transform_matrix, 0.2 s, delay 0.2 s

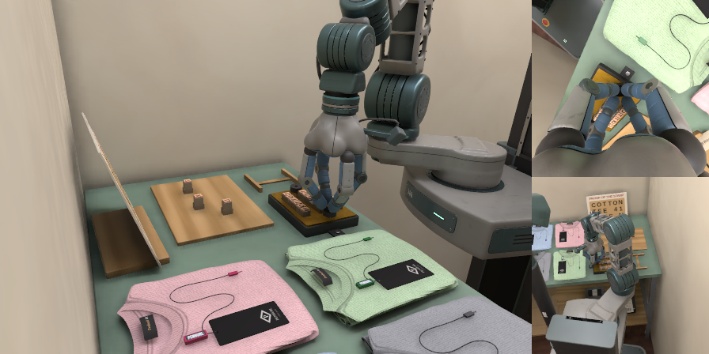R 411 105 58, 1 0 -100, 100 6 1, 12, tips 0 -16 157, 15 0 157, 0 16 157, -15 0 157. Base. Camera 650 702 353, -18 -91 -37, -98 19 2
matrix: -0.062 0.998 0.006 0.411 0.998 0.062 -0.001 0.105 -0.001 0.006 -1.000 0.058; gripper: 0.012; thumb: 0.000 -0.016 0.157; index: 0.015 0.000 0.157; middle: 0.000 0.016 0.157; ring: -0.015 0.000 0.157
base: 0.000 0.000 0.000

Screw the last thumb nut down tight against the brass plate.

matrix: -0.860 0.510 0.000 0.411 0.510 0.860 -0.001 0.105 0.000 -0.001 -1.000 0.058; gripper: 0.013
